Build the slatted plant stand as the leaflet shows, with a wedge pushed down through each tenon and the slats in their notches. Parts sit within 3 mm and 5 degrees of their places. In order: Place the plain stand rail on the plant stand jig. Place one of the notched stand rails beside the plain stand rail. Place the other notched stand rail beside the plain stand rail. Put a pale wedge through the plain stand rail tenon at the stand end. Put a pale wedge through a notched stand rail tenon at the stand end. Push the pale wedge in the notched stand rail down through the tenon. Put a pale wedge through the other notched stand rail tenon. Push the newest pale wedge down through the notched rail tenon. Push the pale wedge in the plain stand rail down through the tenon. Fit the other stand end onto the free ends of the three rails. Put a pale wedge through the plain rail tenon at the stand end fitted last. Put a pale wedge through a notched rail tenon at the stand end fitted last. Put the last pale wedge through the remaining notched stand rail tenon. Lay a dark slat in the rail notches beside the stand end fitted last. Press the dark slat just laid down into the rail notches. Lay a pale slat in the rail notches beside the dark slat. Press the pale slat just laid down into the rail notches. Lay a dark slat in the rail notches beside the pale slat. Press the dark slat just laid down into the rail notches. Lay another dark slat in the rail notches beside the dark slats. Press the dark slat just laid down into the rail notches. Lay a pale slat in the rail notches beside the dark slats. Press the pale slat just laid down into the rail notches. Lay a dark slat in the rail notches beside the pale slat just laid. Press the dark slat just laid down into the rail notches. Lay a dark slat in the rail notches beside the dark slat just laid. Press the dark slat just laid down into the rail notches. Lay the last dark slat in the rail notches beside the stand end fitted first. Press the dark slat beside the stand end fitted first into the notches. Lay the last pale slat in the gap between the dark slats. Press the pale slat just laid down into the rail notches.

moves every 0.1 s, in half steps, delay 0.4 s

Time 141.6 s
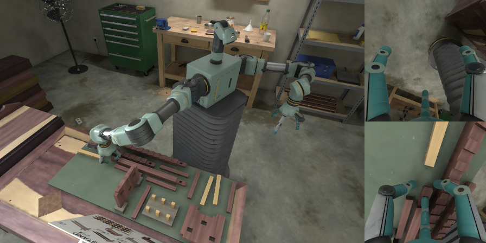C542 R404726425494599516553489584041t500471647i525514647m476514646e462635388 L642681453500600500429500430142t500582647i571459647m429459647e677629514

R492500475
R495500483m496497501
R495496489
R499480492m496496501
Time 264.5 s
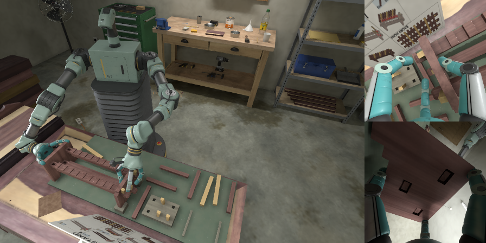C542 R347708410594499465499400501142t500418645i576543643m424543642e328658466 L445699369481587454407499536059t500537646i533481647m467481647e488647461

R526496495 L491494510t500486494
R523494497 L491492510t500490496
Lt500494498
L500494504t500498500
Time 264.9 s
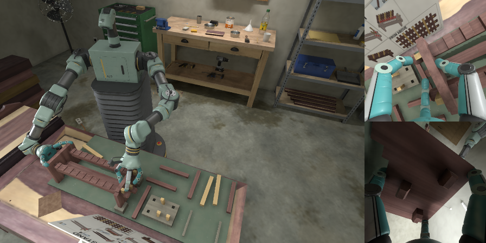C542 R353709408594498465499400501142t500418645i576543643m424543642e333659466 L443699370482587454407499536053t500529644i533481647m467481647e488647461

Lt500502501
Lt500505502
Lt500507502
Lt500510503
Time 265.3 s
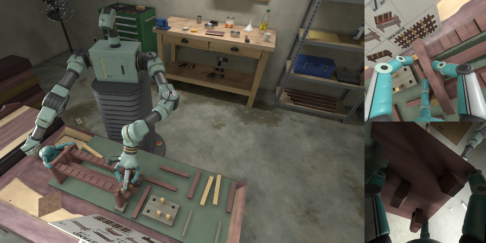C542 R355709407594499465499400501142t500417645i576543643m424543642e334659465 L441699371483587453406500535049t500523642i533481647m467481647e488647460

Lt500510502
hold
hold
hold
hold
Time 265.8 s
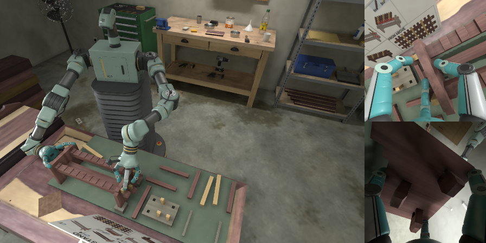C542 R355709407594499465499400501142t500417645i576543643m424543642e334659465 L441699371483587453406500535056t500533646i533481647m467481647e488647460

Rt499541506m541477508
R505492502 L502488504
R500494504 L502468504
R498496505t500523506i477487508m522487508 L505444511
Rt500502501i498499502m502499502 L509420522
R491494508t500499500i501500500m499500500 L515406546
